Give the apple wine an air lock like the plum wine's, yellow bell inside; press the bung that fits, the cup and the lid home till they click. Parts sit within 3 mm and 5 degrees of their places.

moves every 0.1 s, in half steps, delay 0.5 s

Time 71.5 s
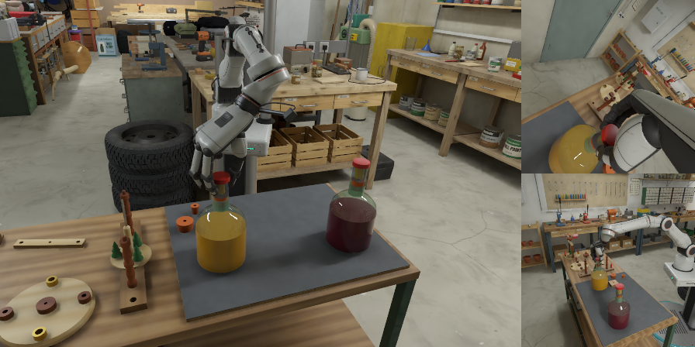C527 R477606446493599508418499443029t521539676i534590678m509590678r486561579l469560572e483533565

R491486497506500487500
R495488493511500494500
R501488492514500500500
R505490495509500507500
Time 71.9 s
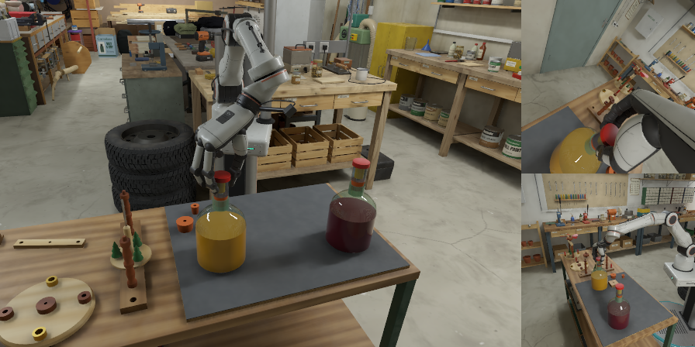C527 R477606447498600499418498443030t522539676i534590679m509590678r486561579l469560572e481526571

R508490501502498510500
R507490505497498509500
R505490505493500507500
R501490508492500501500
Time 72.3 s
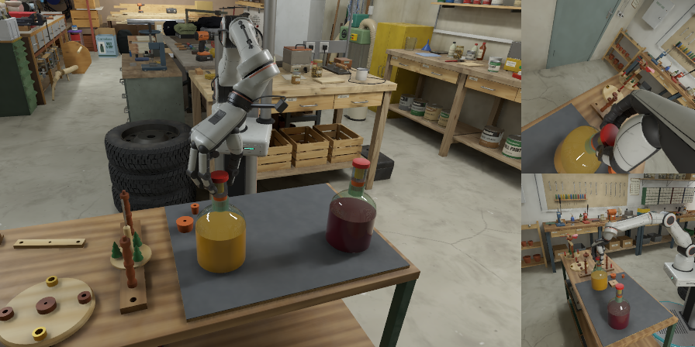C527 R476605446502600507418506443030t521539676i534590678m509590678r486561579l469560572e480531567

R499490508493500497500
R497492505
R496492503499500496500
hold
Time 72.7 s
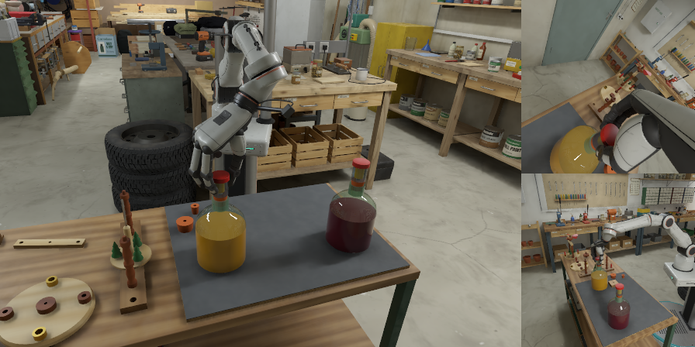C527 R477605446495600505418499443029t521539676i534590679m509590678r486561579l469560572e482531567

R498492502502500498500
hold
hold
R496494503501500496500m499482492
